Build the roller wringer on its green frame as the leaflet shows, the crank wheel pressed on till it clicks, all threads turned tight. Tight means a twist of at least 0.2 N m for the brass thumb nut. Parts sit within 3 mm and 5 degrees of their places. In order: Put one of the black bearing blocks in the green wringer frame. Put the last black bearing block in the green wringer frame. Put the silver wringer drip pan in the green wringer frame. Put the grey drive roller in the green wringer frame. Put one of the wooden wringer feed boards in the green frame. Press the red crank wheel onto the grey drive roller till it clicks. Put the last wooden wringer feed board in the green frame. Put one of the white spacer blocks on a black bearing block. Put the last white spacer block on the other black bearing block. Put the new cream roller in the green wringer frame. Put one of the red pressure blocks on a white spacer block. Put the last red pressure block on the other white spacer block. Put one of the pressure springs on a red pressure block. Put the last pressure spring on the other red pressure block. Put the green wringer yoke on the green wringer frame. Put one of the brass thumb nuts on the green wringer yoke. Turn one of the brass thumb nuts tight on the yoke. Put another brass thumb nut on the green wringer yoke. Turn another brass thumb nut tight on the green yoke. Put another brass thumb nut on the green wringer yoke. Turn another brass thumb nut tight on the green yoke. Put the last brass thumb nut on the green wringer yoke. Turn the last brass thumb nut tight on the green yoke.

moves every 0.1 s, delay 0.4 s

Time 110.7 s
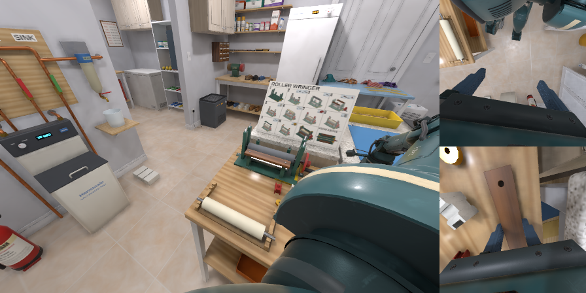C535 R649628358498600501549500587039e607536309 L439527253500600500422500437110e399487192 E461534

R500443500500500500500
R500444500
R500444500
R499445502
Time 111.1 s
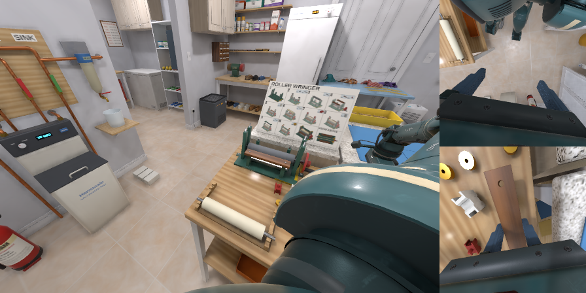C535 R649611358499600501549500587039e608526303 L439527253500600500422500437110e399487192 E461534

R489449508
R477458515
R465475523
R457490528
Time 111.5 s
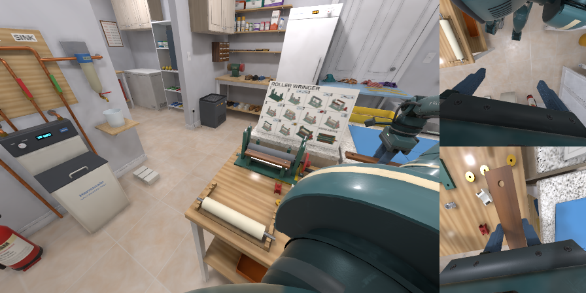C535 R649587358499600501549500587039e606515299 L439527253500600500422500437110e399487192 E461534

R453499531
R453501532
R453502531
R453502531
